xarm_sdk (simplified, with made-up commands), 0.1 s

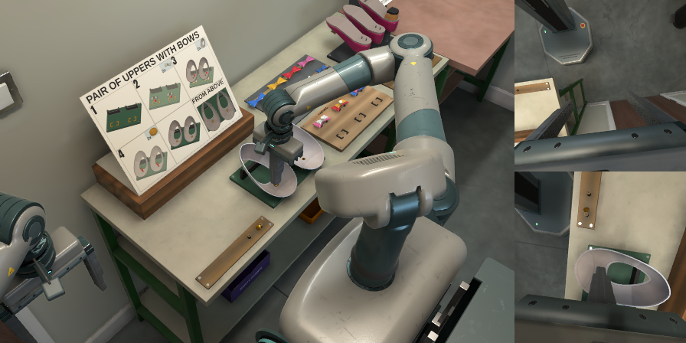R 472 -316 47, 0 0 -100, 100 0 0, 0. L 440 307 279, 0 0 -100, 0 100 0, 128. Base. Camera -54 382 1072, 43 -50 -75, -76 -65 0
right.set_servo_cartesian([471.6, -316.4, 47.3, 179.8, 0.0, 90.1])
right.set_gripper_position(0)
left.set_servo_cartesian([439.9, 306.5, 279.2, 179.9, -0.2, -179.9])
left.set_gripper_position(850)
base.move(0.0, 0.0, 0.0)

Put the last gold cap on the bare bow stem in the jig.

right.set_servo_cartesian([470.7, -316.8, 77.3, 179.4, 6.1, 91.1])
right.set_gripper_position(2)
left.set_servo_cartesian([438.3, 306.7, 279.7, 180.0, -0.1, -179.9])
base.move(0.0, 0.1, 0.0)
